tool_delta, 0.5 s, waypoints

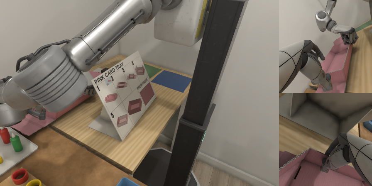R -239 572 853, -19 97 16, 76 25 -60, 0, tips 19 44 122, 19 58 123, 7 48 68, -11 46 60. L -372 513 657, -1 85 53, 3 53 -85, 30, tips 14 -18 122, 17 -83 124, 7 -47 81, -11 -43 72. Base. Camera 630, 4 54 84, 100 -7 0

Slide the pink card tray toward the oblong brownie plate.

R539477479487502499500t501513494i502488494m500501499r500501500 L500500500500500500501t500500500i500500500m500500500r500500500 B500500500
